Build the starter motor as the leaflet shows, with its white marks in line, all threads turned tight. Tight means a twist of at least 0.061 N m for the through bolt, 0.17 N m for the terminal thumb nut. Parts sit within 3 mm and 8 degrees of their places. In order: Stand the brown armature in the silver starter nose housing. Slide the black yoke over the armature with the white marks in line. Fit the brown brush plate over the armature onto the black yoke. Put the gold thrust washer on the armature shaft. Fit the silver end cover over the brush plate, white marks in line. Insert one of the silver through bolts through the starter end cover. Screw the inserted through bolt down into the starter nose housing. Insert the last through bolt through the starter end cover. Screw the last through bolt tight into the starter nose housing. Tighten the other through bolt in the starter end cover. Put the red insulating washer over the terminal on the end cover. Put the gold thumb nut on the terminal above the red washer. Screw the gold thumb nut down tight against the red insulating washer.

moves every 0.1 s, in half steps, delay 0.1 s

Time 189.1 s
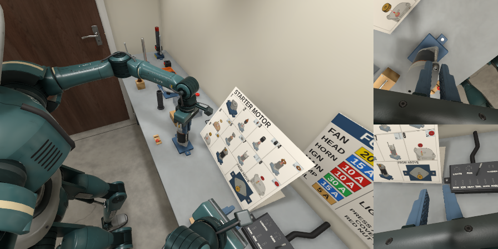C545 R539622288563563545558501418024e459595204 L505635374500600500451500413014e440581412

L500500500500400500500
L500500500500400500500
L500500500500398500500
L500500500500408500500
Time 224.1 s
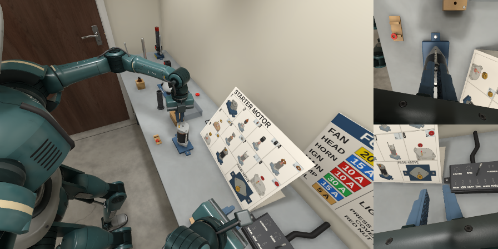C545 R539622288563563545557501418024e459595204 L497635390500600499598500521007e431583425

L500500500500558500500
L500500500500592500500
L500500500500604500500
L500500500500606500500
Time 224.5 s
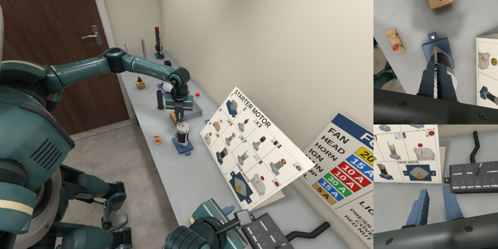C545 R539622288563563545558501418024e459595204 L497635390500600499598500482007e431583425

L500500500500608500500
L500500500500608500500
L500500500500606500500
L500500500500606500500
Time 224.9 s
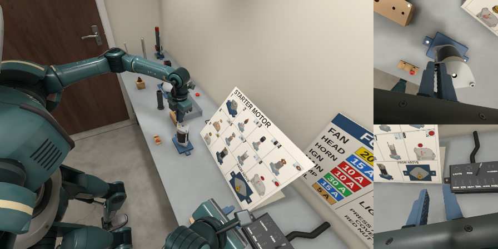C545 R539622288563563545558501418024e459595204 L497635390500600499555500417007e431583425

L500500500500606500500
L500500500500606500500
L500500500500608500500
L500500500500608500500
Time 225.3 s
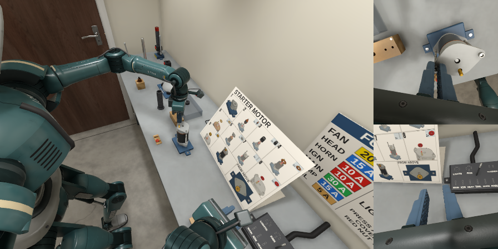C545 R539622288563563545557501418024e459595204 L497635390500600499479499402007e431583425

L500500500500606500500
L500500500500606500500
L500500500500608500500
L500500500500608500500
